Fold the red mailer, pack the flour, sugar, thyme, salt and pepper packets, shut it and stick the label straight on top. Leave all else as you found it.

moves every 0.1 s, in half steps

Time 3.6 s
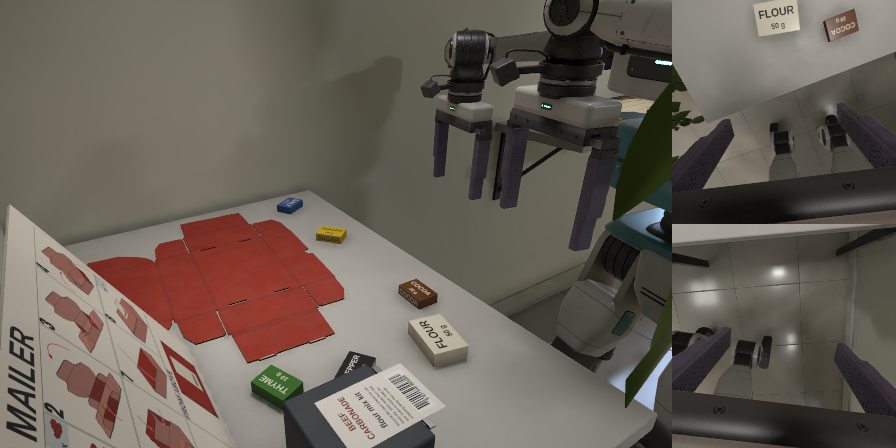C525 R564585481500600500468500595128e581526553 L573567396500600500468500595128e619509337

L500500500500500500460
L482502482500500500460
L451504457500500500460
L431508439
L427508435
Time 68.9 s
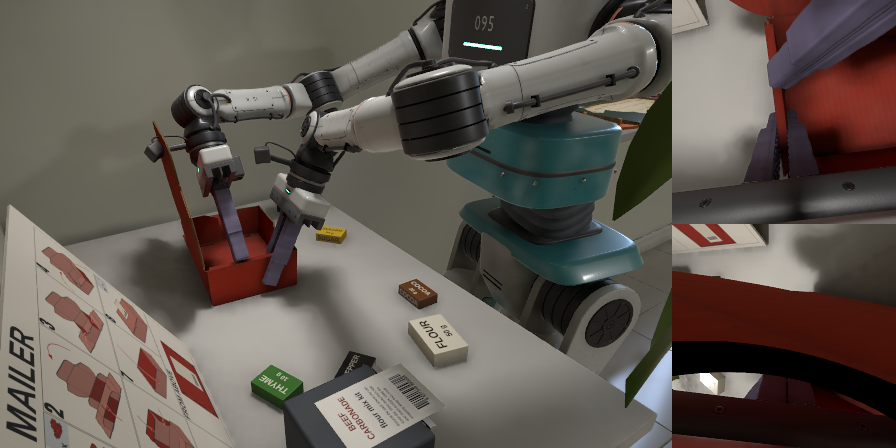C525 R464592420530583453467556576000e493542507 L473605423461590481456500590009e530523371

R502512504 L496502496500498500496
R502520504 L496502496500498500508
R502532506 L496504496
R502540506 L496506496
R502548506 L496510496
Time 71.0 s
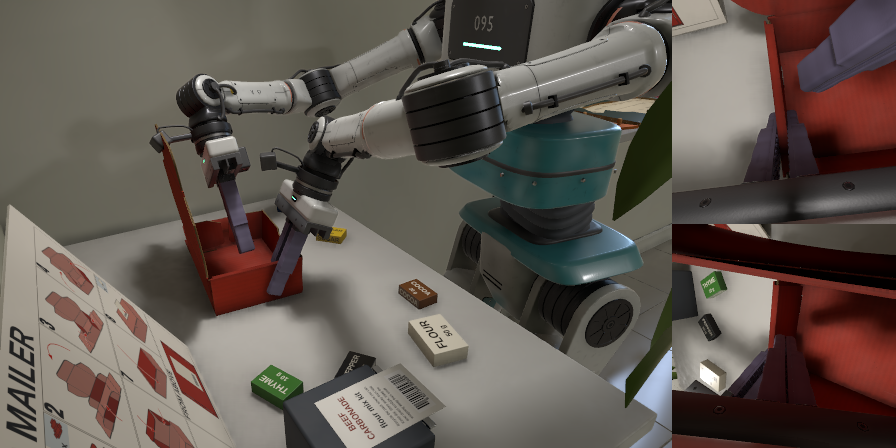C525 R466589420529585455466552578000e493541509 L475606417461590481456500590009e533522364

R530488486522498530500 L527504448
R514492506522498524500 L527504448
R490496532520500516500 L527504448
R475502554516500510500e496492516 L527504448
R463504569514500504500 L527504448
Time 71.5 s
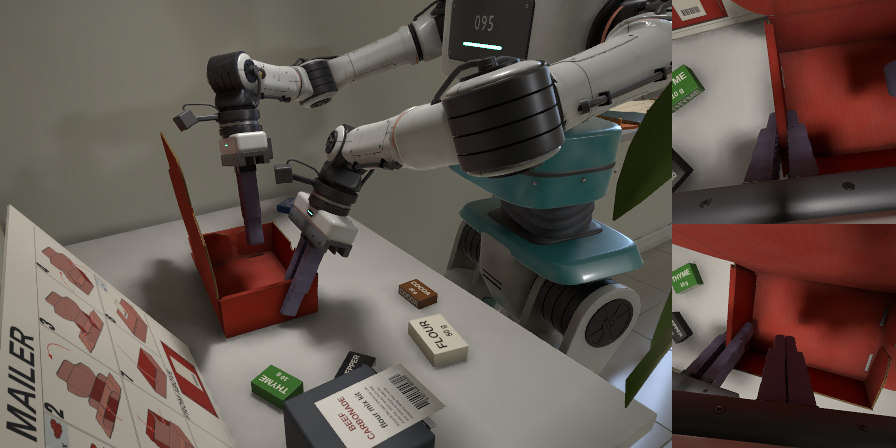C525 R469586424509596475456526586000e491536509 L483606401461590481456499590009e541520350

R457506575512500502500 L525504450
R455506577512500504500 L523504452
R455508577514500504500 L521504458
R455506577514500504500 L516504470
R457508575514500504500 L510506484
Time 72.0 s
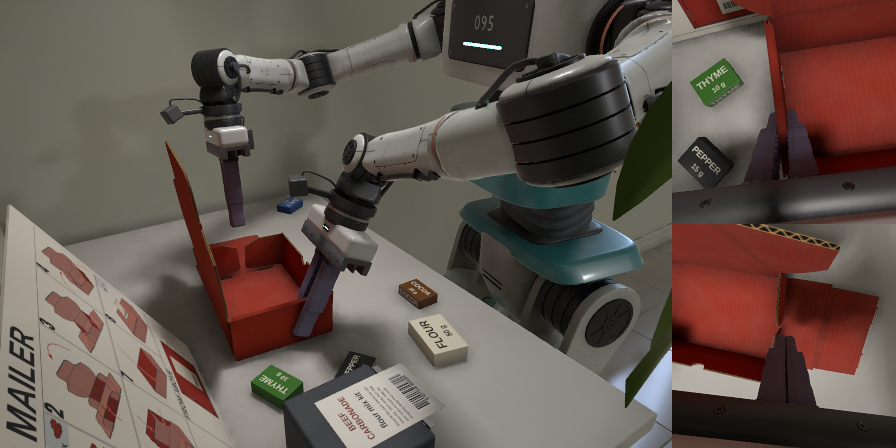C525 R457588445506599487456515589000e490533518 L489606390461590481456499590009e549518341

R459516575512500504500 L504510494
R459522575512500504500 L502516498
R461530573512500504500 L502522498
R463536567510500504500 L502526498
R467540563510500504500 L502528498
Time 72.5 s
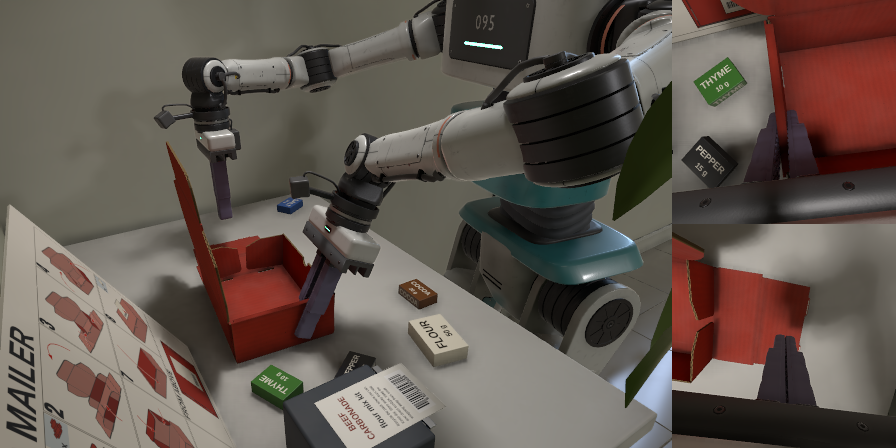C525 R446594465502600497456504590000e491532525 L489606389461590481456499590009e549518340

R473538552508500504500
R479526536506500504500
R488514518504500502500
R494506506
hold
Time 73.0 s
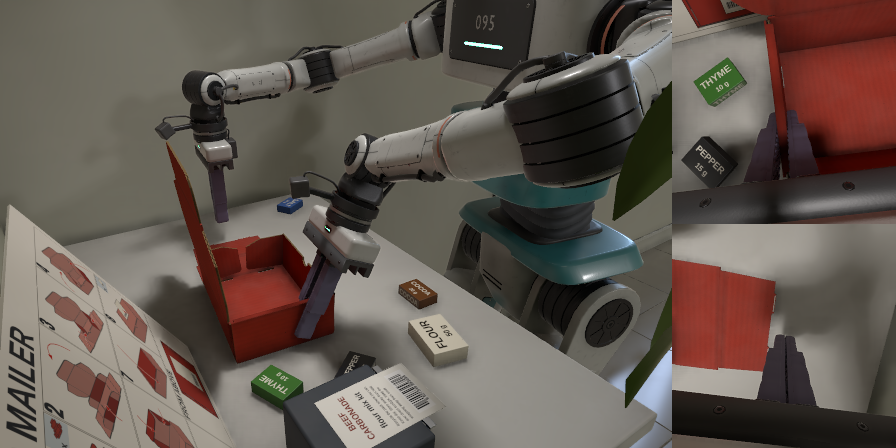C525 R442600473500600502456498590000e492533528 L489606389461590481456500590009e549518340

hold
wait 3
R496504496
hold
R496504498
hold
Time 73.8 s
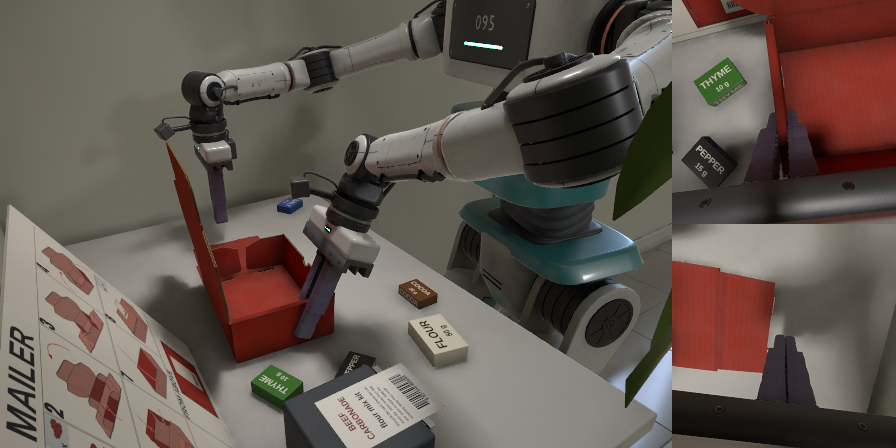C525 R442600473500600502456498590000e492533528 L489606389461590481456500590009e549518340

hold
R496532504
R496558508500502500500
R496558506
R498538498
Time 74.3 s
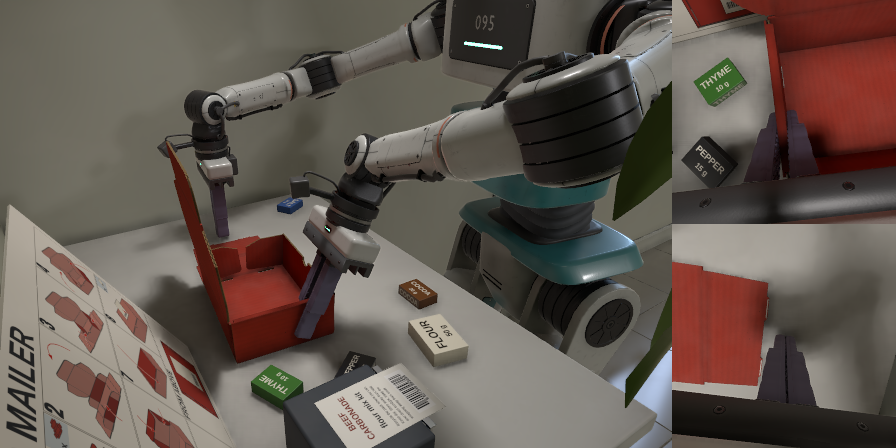C525 R441609475500600502457498590000e493536528 L489606389461590481456500590009e549518340

R502522490
R504512486
R506510482e502512490
R508508478
R508496480494500496500
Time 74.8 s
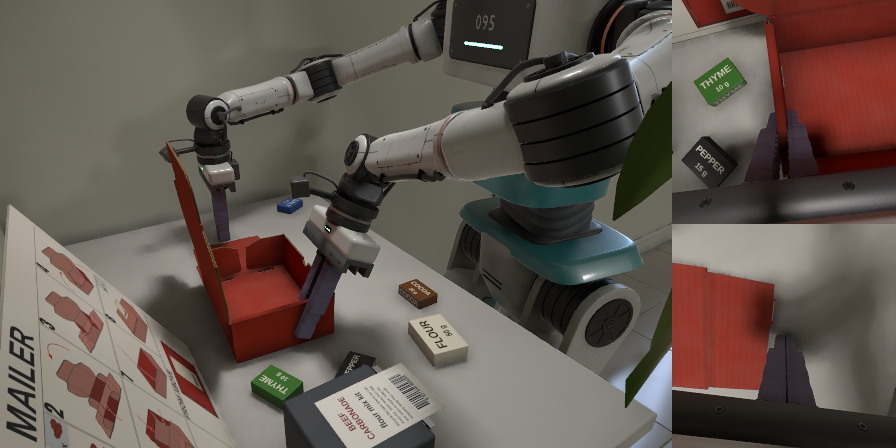C525 R443610472499600502457498590000e493538526 L489606389461590481456500590009e549518340

R506482486490500494500
R502470492488500492500
R504466488488500492500
R506470480488500494500
R508478474488500494524
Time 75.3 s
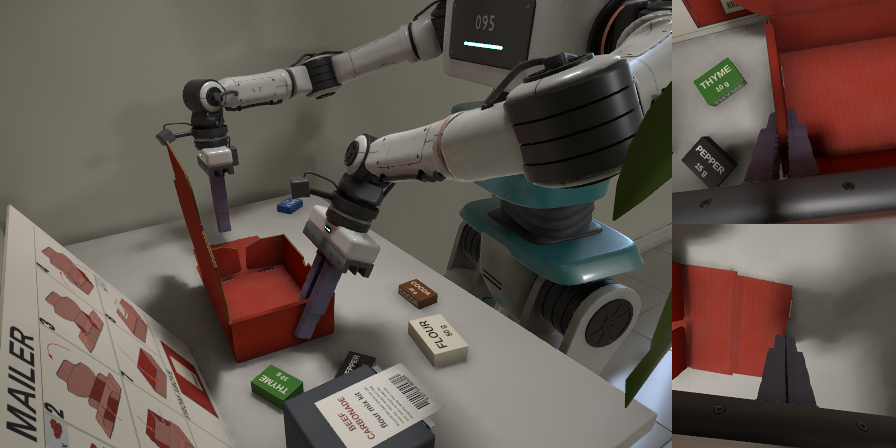C525 R445602468505599490457511590000e493536528 L489606389461590481456500590009e549518340

R510486472488500492500
R510492474490500494500
R506498484494500496500
hold
hold
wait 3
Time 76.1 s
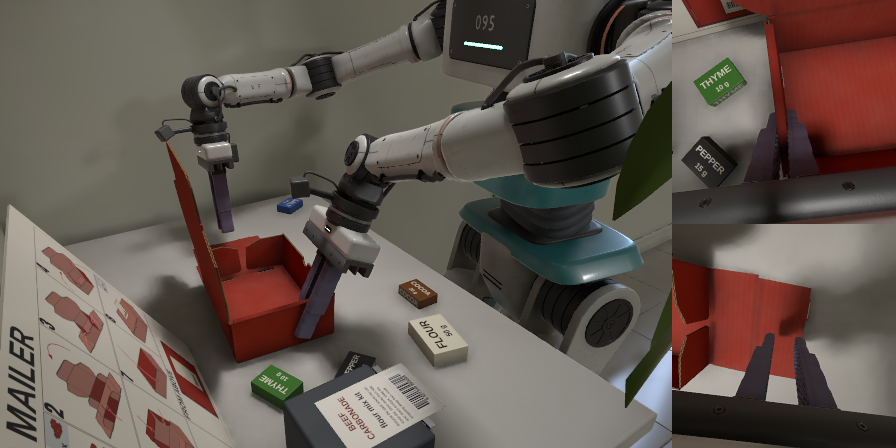C525 R447601464508598484458518589024e493536528 L489606389461590481456500590009e549518340

hold
R498506500
hold
hold
hold
R486512522508498504476
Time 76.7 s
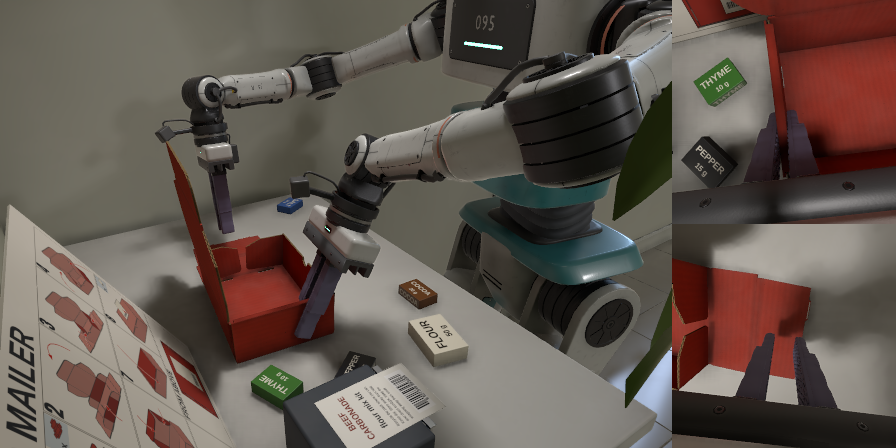C525 R447601464508598484458518589024e493536528 L489606389461590481456500590009e549518340

R475520544518498510500
R473528544522500510500
R481530534520500510500
R488524520514500508500
R492518510508500504500
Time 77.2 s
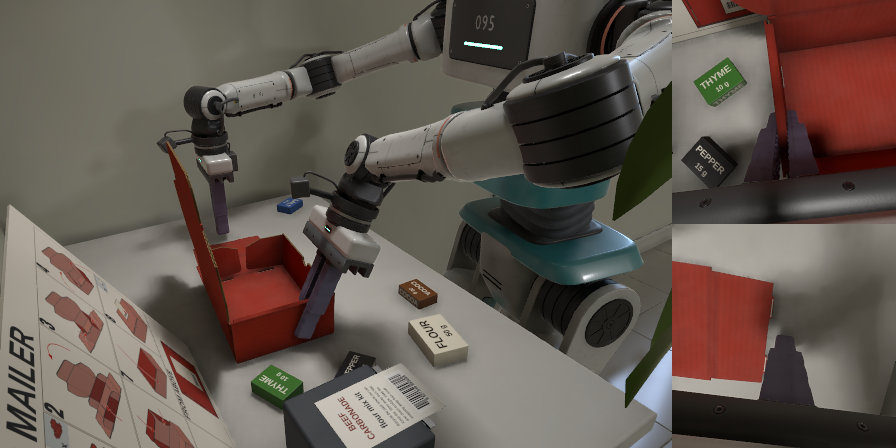C525 R442607474500600500456500590000e493536528 L489606389461590481456500590009e549518340

R496522500
R500526496
R504520490
R504512486
R508512480
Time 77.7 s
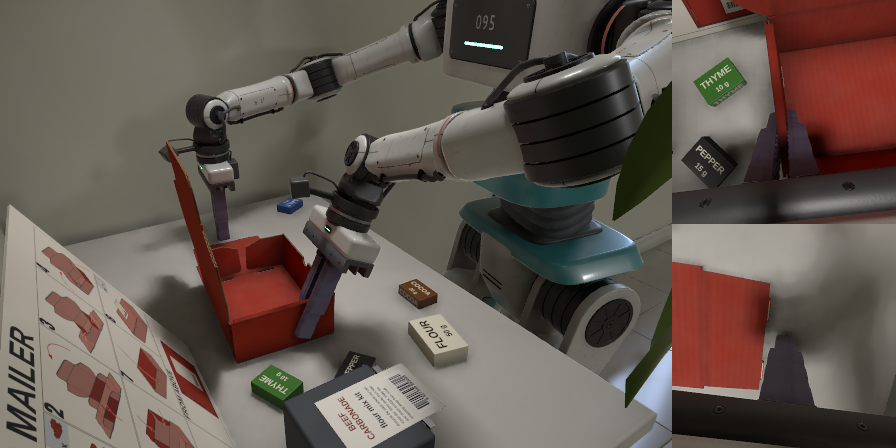C525 R442610474499600503457497590000e493537527 L489606389461590481456500590009e549518340

R510512474
R510512476
hold
hold
hold
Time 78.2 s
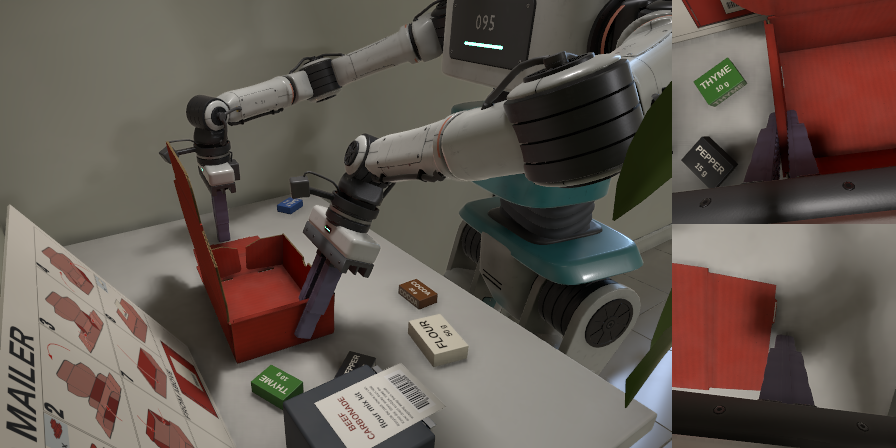C525 R442610472499600503457497590000e493537526 L489606389461590481456500590009e549518340

R506508484
R504504484
R502504488
hold
R500498494
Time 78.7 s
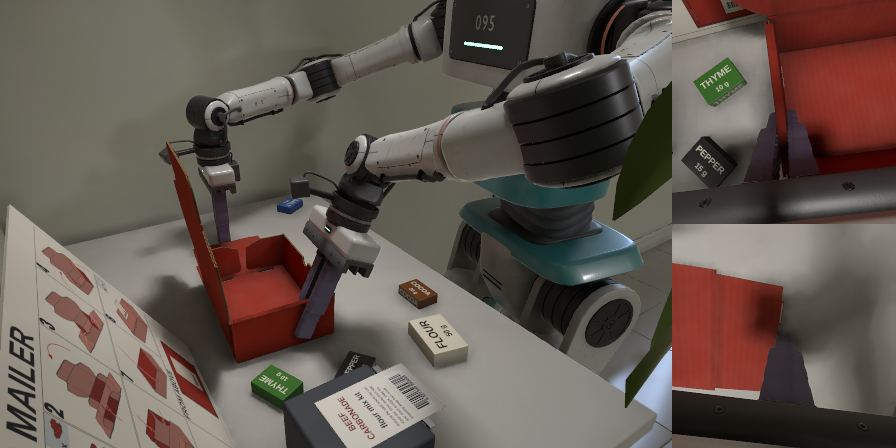C525 R443610471499600502456498590000e493537525 L489606389461590481456499590009e549518340

R500492494496500496500
R500486496492500496500
R500482494492498496500
R502476490490498494500
R506470484488500492500
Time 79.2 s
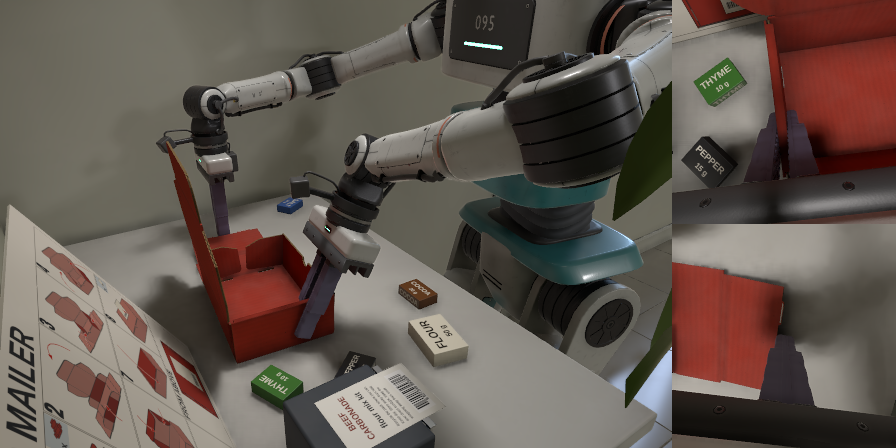C525 R443605470503600495456505590000e493536527 L489606389461590481456500590009e549518340

R510470476488500492500
R513476468488500492524
R515486462486500492500
R515494462486500492500
R515506468490498494500
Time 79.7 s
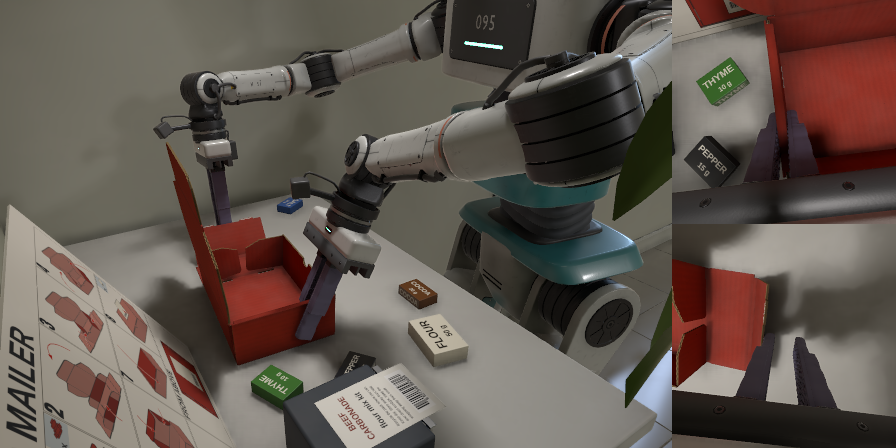C525 R446600464508599485457517589024e493535528 L490606388461590480455500589009e549518340

hold
R500504496
hold
hold
hold
R508506478
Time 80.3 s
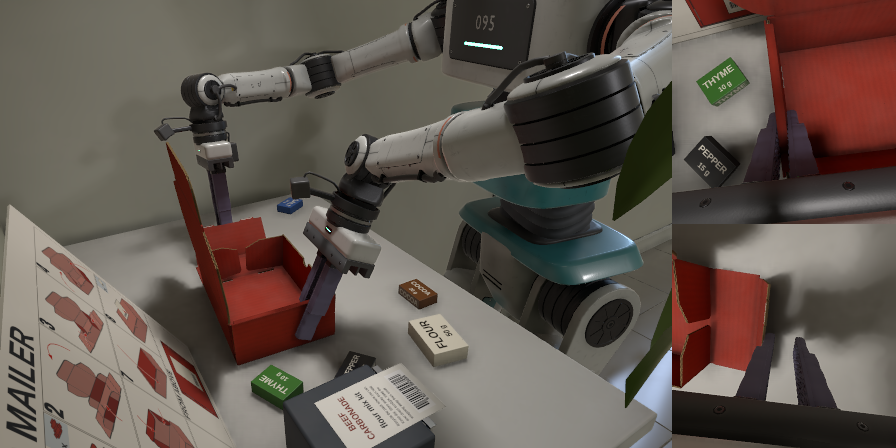C525 R447600463508598484457518588024e493535528 L490606388461590480455500589009e549518340

R517510462500502498500
R514520468
R504528488500502500500
R498534500
R498532502
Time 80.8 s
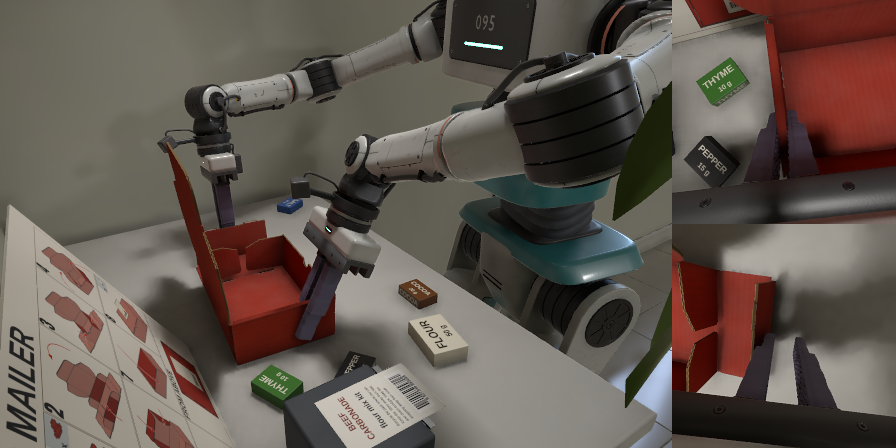C525 R449605458508598484458518589024e493538525 L490606388461590480455500589009e549518340

R500522496
R504508488
R506494486
R504482486
R506472484
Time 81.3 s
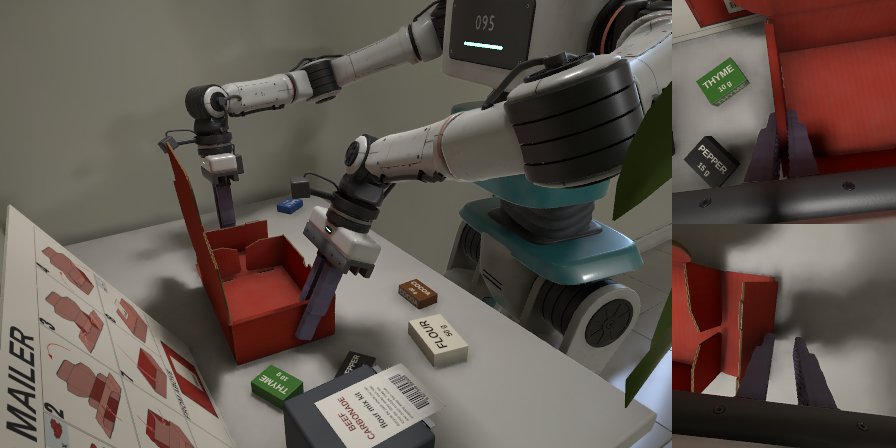C525 R450603457508598484458518589024e493538524 L490606388461590480455500589009e549518340

R506470482500500498504e498496492
R508472480498500498500
R508474480494500498518
R506476480492498496500
R506482482492498494516
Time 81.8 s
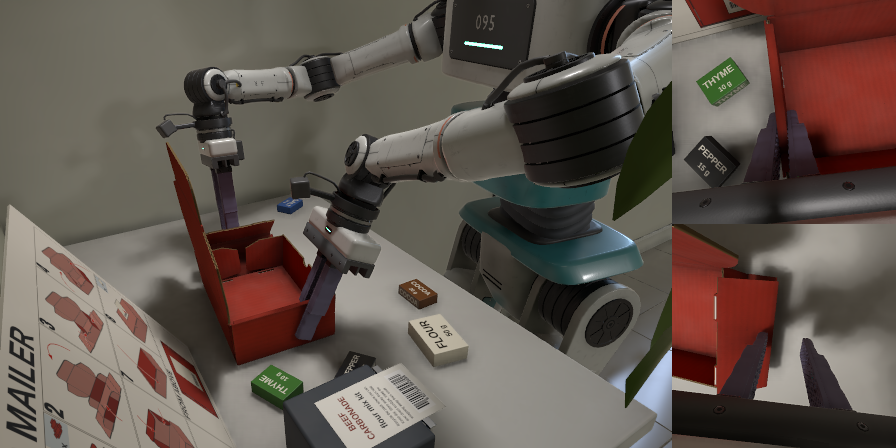C525 R452595452510598481458522588052e492536524 L490606388461590480455500589009e549518340

R506486480490500494500
R508492476488502494504
R510498472488500494500
R512502468488500494500
R513510464490500494500
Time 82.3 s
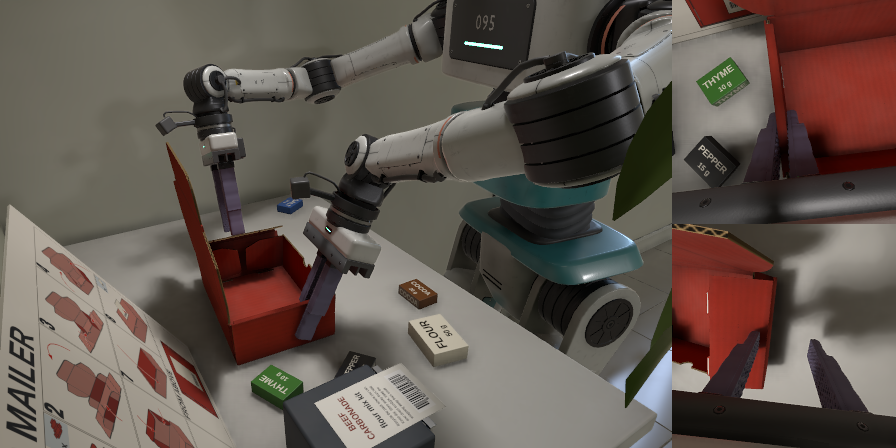C525 R455593445515594470459533585060e493537523 L490606388461590480455500589009e549518340

R511518464494500496496
R510520470
R506522478502502500486
R506520480
R504520482506502502487
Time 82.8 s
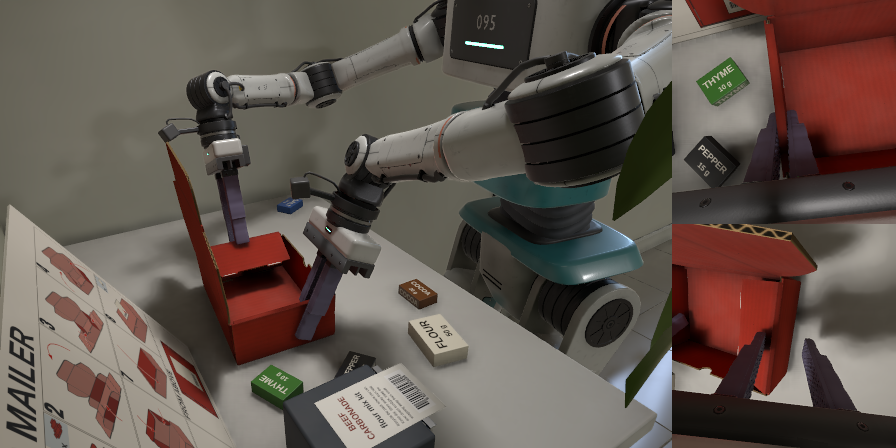C525 R459594437516593467460537584037e493539520 L490606388461590480455500589009e549518340

R504520482512500504500
R504518486518500506495
R504518488524502510500
R502520490528502514500
R500522494532500516500
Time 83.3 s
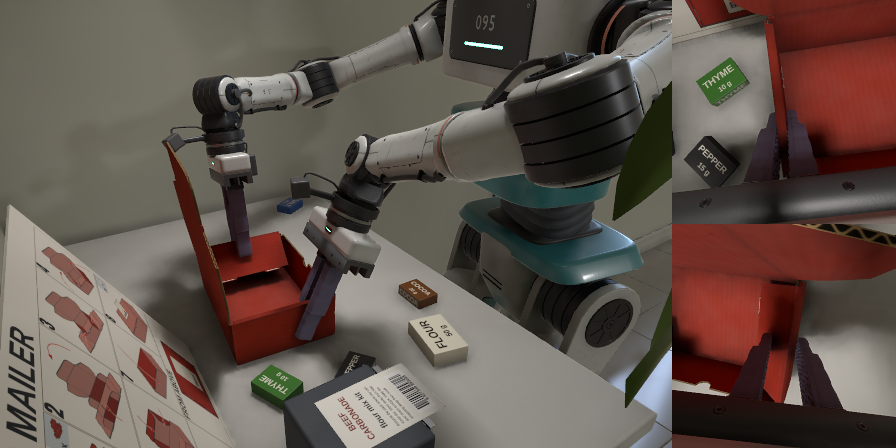C525 R461597434509598482458520588030e491537511 L490606388461590480455500589009e549518340

R498524500532500516500
R500526502522500522500
R506528504508502528497
R510530508496502532496
R510528510487500536500e515534562
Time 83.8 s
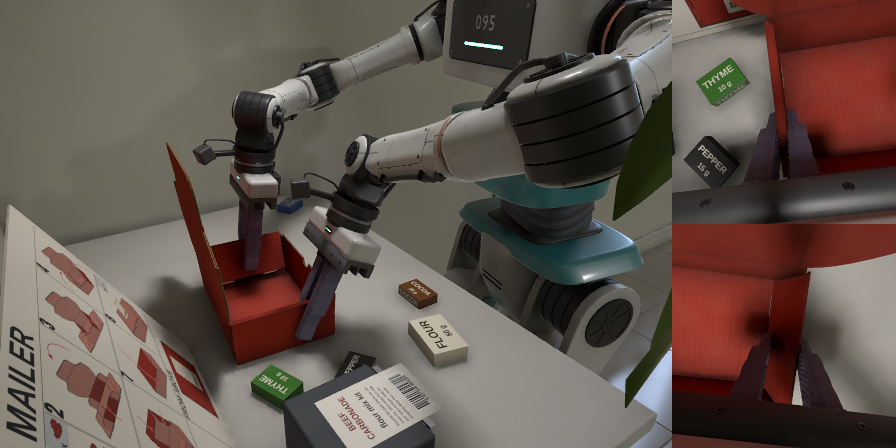C525 R462603434482598494458498590028e492538509 L490606388461590480455500589009e549518340

R512524510483498538500
R514524510485500534481
R508520514490500522500
R510518506494498510500
R506516506
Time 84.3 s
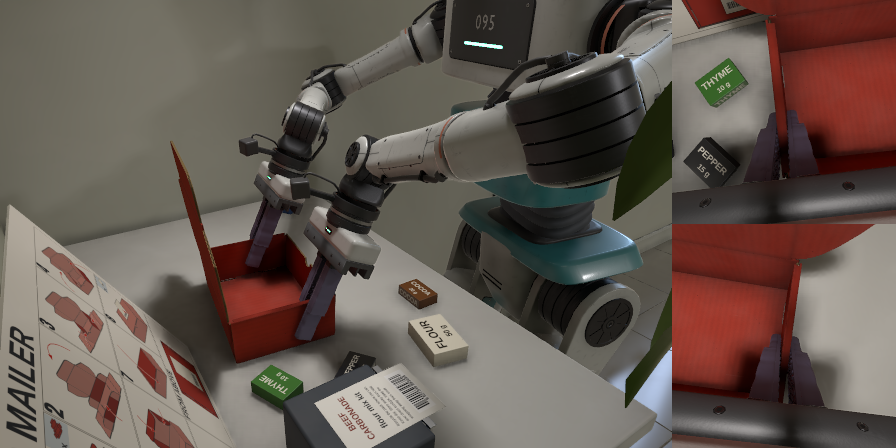C525 R463604437460590482458499591009e495543524 L490606389461590481457500590009e549518340

hold
R506514506
hold
R506512504
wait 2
R506510504 L490518504502498498519
R506508504 L482512506502500498500
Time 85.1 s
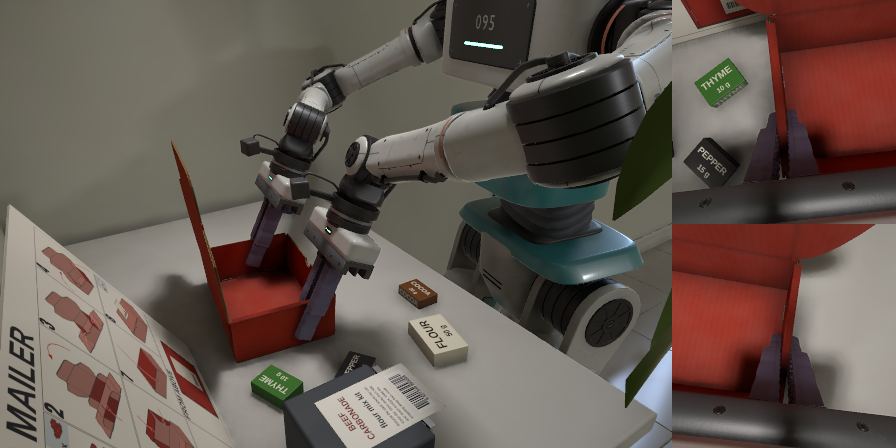C525 R463604437460590483458499591009e495543524 L489606389461590481457500590009e549518340

L482510504
L488510500
L496506494
L504494492
L510470498500498498500
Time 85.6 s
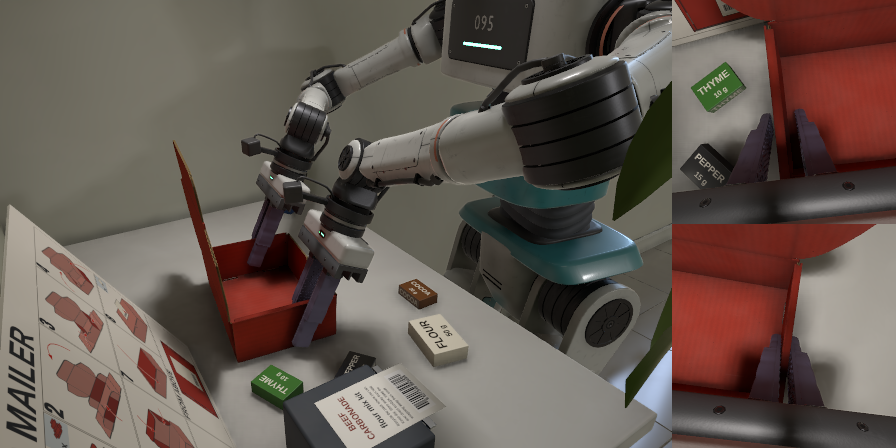C525 R464604437460590483458499591009e495543524 L488607388461590482457500590028e549518340

L512444506502500494500
L510432510504500492500
L506432512508500490500
L492436518514502488500
L476442530524504486472
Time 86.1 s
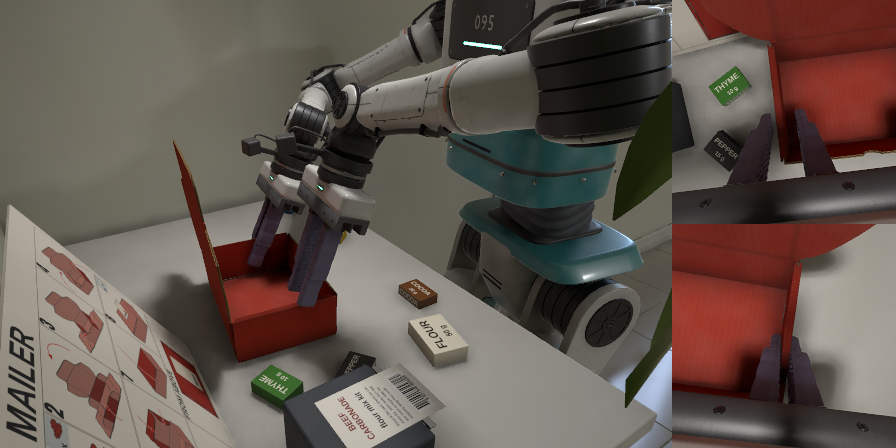C525 R464604437460590483458499591009e495543524 L490590391468594488457497590028e551509338

L455458547534506487500
L439474561542508491500
L431492573544508495500
L429502579542506497500
L433510585538504495500
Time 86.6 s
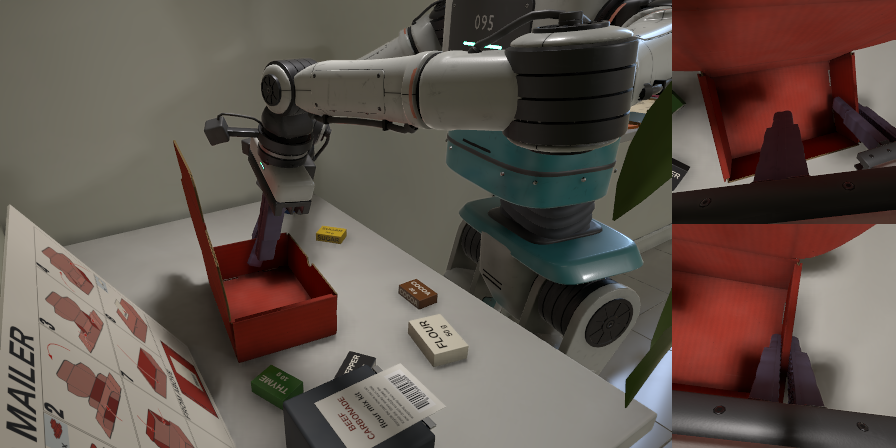C525 R464604437460590483458499591009e495543524 L474583408477594525462468587000e546513343

L439514587536502495500
L443516583532500496500
L449518577528500496500
L459522565522500498500
L469524546516498500500
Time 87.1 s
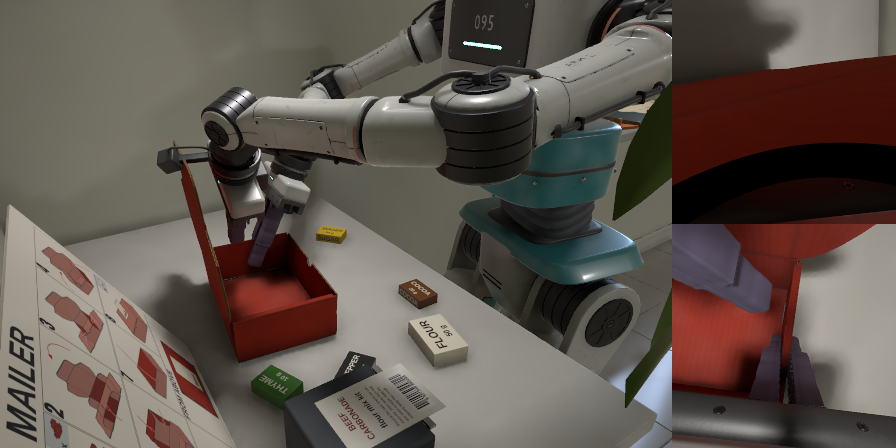C525 R464604437460590483458499591009e495543524 L459587429482585550460447575000e537524358

L480526526510498500500
L490526514504500500500
L496520504
L500512500
L500516498
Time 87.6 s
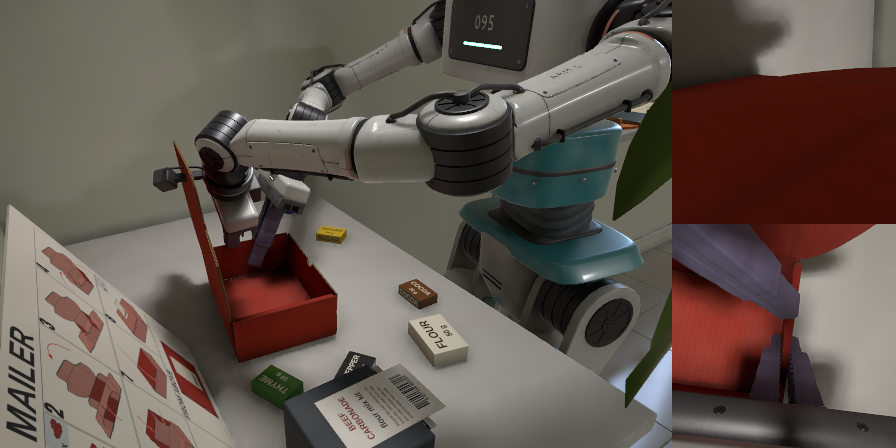C525 R464604437460590483458499591009e495543524 L457592433482582554460443572000e535529363

R500508502 L500526498
R500510502 L500534498
R500514502 L500542498
R500518502 L500550498
R500520502 L500556498
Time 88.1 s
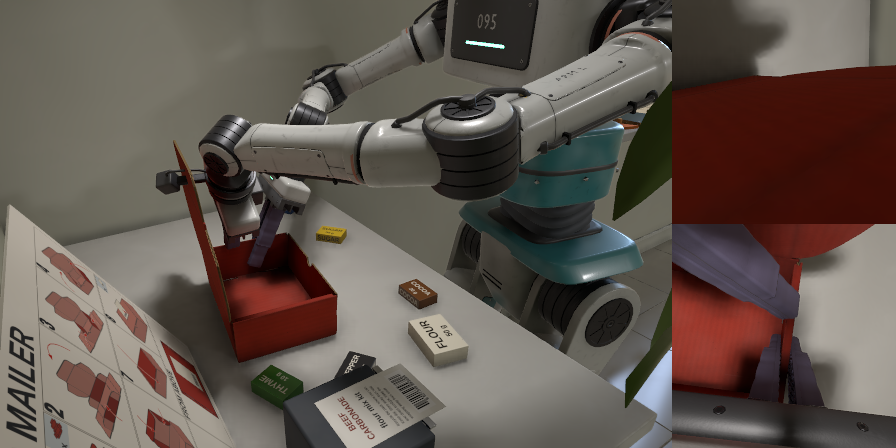C525 R464604437460590483458499591009e496543524 L457592433480581555461441571000e536530362

R500524500502498498497 L500558498496500494500
R502524500502498498506 L500560498
R500524502
R500526502 L500560498
hold
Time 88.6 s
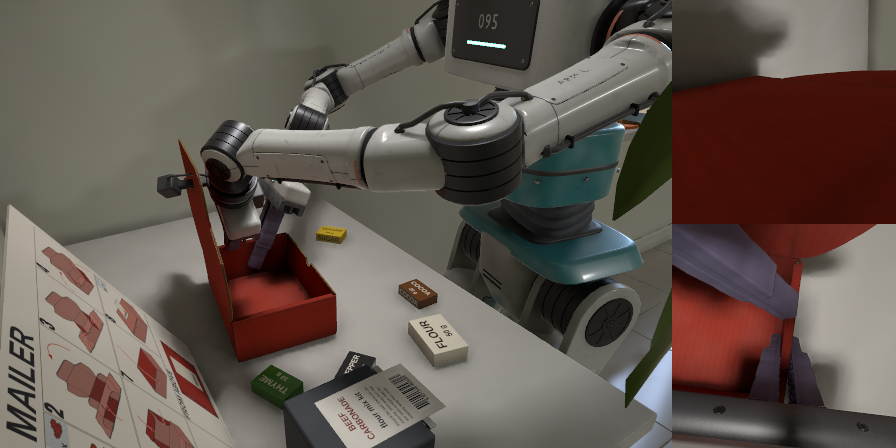C525 R464605437460590482458500591009e496544524 L457593433479580557462440570000e536531362

hold
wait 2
R500518502 L502536498
R502512502 L502514500
L504492502
R500510502 L506472502
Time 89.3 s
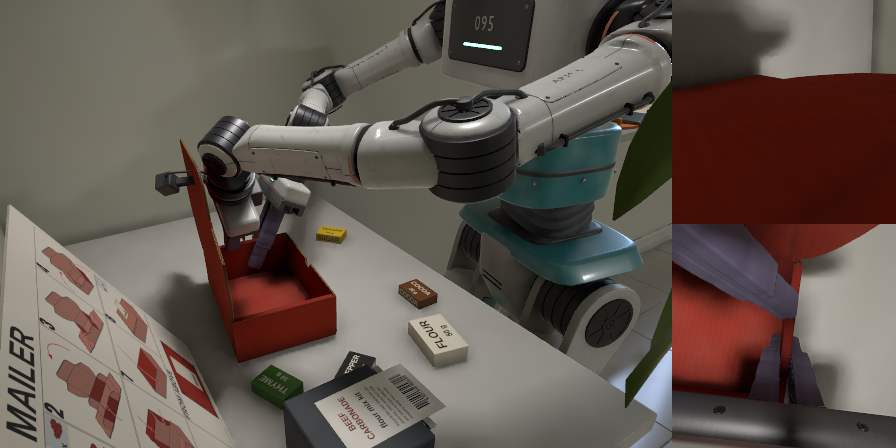C525 R464605437460590482458499591009e496544524 L457593433481582555461443572000e536529362

L504466504
R504510504504500498500 L508478496498500500500
R522510512504506498500 L534486479490506502500
R542510523502512498500 L563484459480514506500
R554510529502516500500 L577482451476518508500e533456435
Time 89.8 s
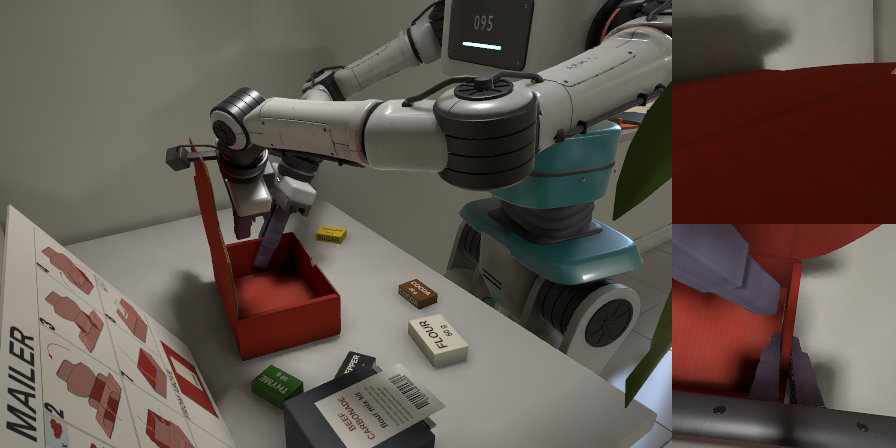C525 R468605439460590484462499592010e496545525 L465586429482585549465448578000e539523354

R554508527502518502500 L579484451476516506500
R552508525502518500500 L579484451476516506500
R550508525502516500500 L577484453476518506500
R548508525502516502500 L571484457478516506500
R542508521502514502500 L563486461482514504500
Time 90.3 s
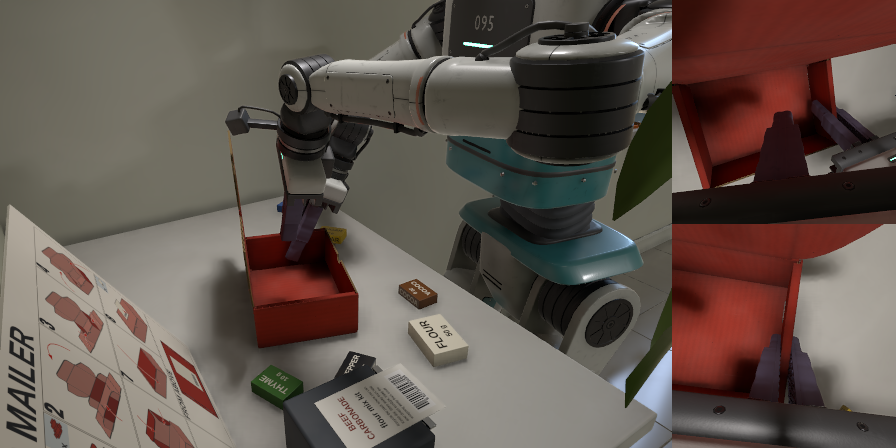C525 R482605445458590491477499597009e499549525 L486581417481593532481465592000e549513340

R530508516502510500500e500500496 L544492471488510502500
R518508508502504500519e494490496 L524496484492506500500
R508510498e492492488
R506510490e492494482
Re492490486
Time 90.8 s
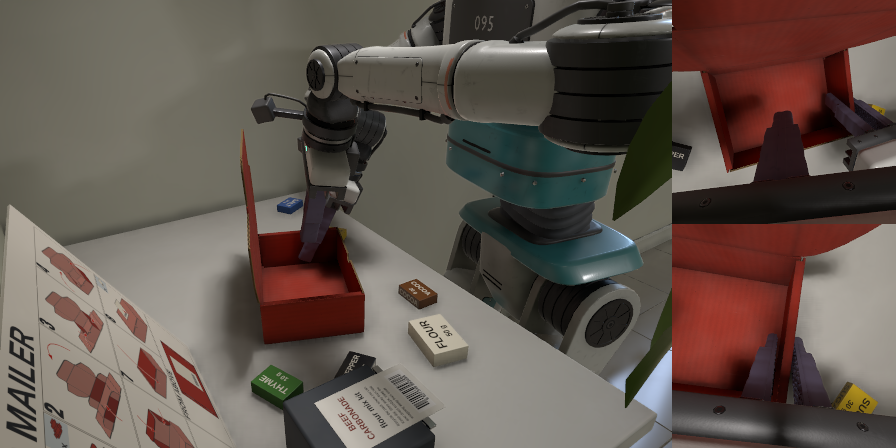C525 R487607446458591494481498598027e497548523 L492579413481594527487471595000e552511336

R496502500
R498500508
R500496512
R504474508500502498500
R510450504500502496500e484472496
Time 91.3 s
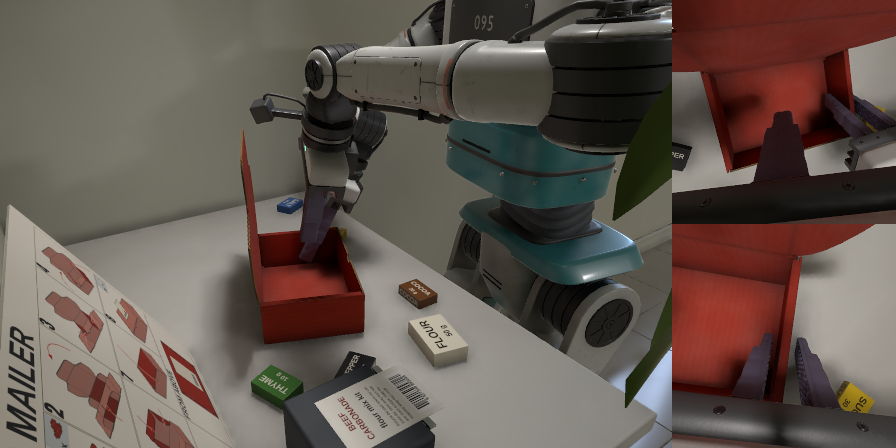C525 R487604447458590494482498598028e496545524 L492579413481594527486470595000e552511337

R516438500502500492500e474452488
R514434498504500490500e474448486
R512436496504500486500e478448484
R510442494504500484500e480448486
R506458494502500488500e486460490
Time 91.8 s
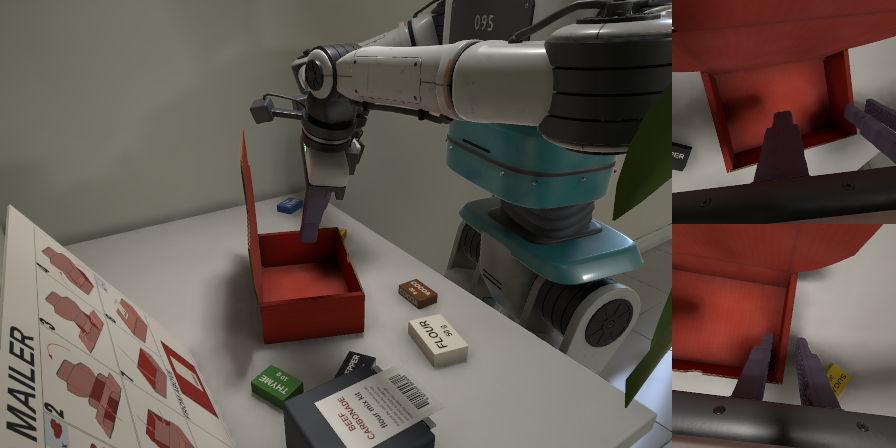C525 R490587447467594496482498598028e490532520 L492579413481594527486470595000e552511337

R502476496502500492500
R500490498
hold
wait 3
R502500500 L502500500
R502498502 L506498500
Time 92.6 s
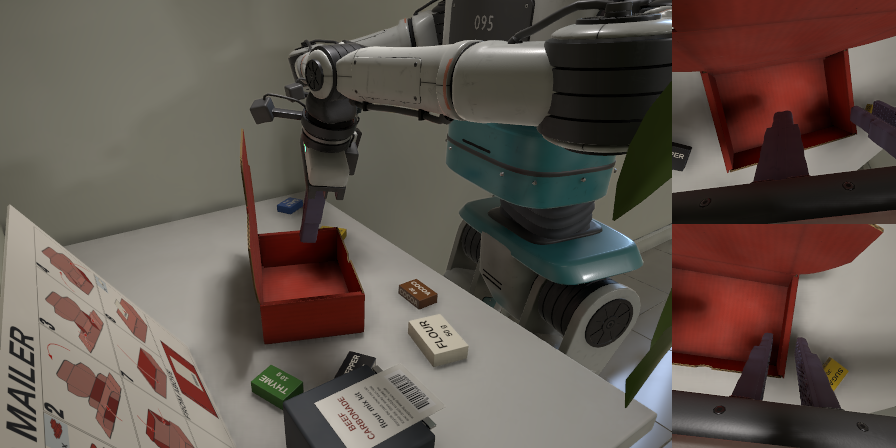C525 R491584446471596497482498598028e489529519 L492579413481594527486470595000e552511337

L506496500
hold
L500500500
hold
R500502500500502500540 L500500498500500500540
R518502480494516492540e496490482 L501488466500492494540
